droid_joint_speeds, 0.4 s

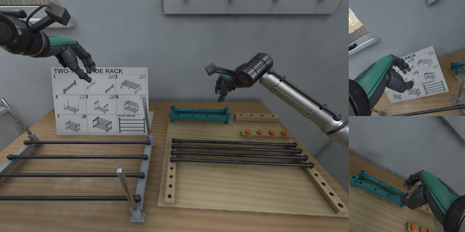R joints 75 40 -52 94 35 -71 50, 680 -179 193, 29 7 -96, 96 -10 28, 30, tips 15 24 124, 24 70 125, 6 69 125, -10 40 66, -21 39 59. L joints 75 59 -36 109 56 -77 50, 599 261 312, 32 -21 -92, -94 -17 -29, 30, tips 15 -24 125, 24 -69 126, 6 -69 126, -10 -40 66, -21 -39 59. Torso joints 208. Base. Head 0 27. Camera 166 0 471, 80 0 -60, 0 -100 0

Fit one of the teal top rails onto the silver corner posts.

[0.04, -0.53, -0.32, -0.73, -0.33, 0.33, -0.03, 0.68, 0.000, 0.000, 0.000, 0.000, 0.000, 0.000, 0.000, 0.000, 0.000, 0.000, 0.000, 0.000, 0.000, 0.000, 0.000, 0.00, 0.00, 0.00, 0.00, 0.00, -0.01, 0.00, 0.69, 0.000, 0.000, 0.000, 0.000, 0.000, 0.000, 0.000, 0.000, 0.000, 0.000, 0.000, 0.000, 0.000, 0.000, 0.000, -0.001, 0.000, 0.000, 0.000, 0.00, 0.00]
